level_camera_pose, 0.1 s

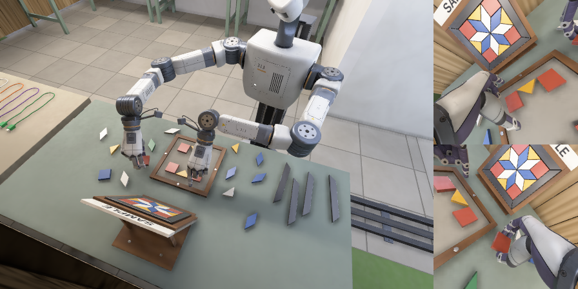R -282 737 505, 0 100 0, 6 0 -100, 40, tips 15 19 124, 24 73 125, 6 73 125, -10 42 56, -22 41 51. L -61 736 452, 0 100 0, 33 0 94, 69, tips 15 10 123, 16 -105 124, 6 -44 79, -10 -41 66, -21 -40 59. Base. Camera 786, 2 78 63, 100 -3 0
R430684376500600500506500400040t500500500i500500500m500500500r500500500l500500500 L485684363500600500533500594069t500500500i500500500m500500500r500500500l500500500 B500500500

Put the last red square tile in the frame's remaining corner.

R430684376500600500506500400025t501511498i499494499m500494499r500499501l501499501 L485684363500600500533500594071t500502499i499499500m500500496r500500499
